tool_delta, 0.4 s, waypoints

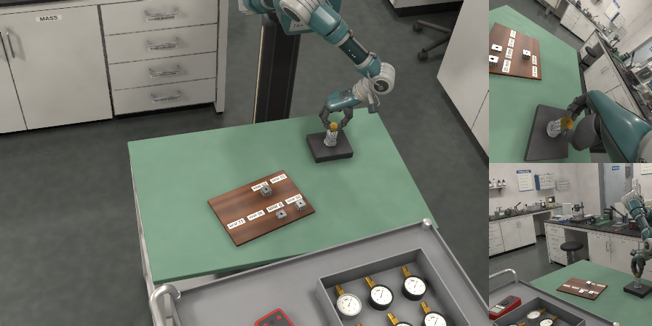R 351 1438 1424, -1 100 0, -99 -1 14, 19, tips 17 31 123, 23 65 125, 6 65 125, -10 43 56, -22 42 51. Base. Camera 2351, 4 75 66, 100 -5 0

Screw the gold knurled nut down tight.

R501501501500499501486t499502500i500498500m500499500r500500500l500500500 B500500500
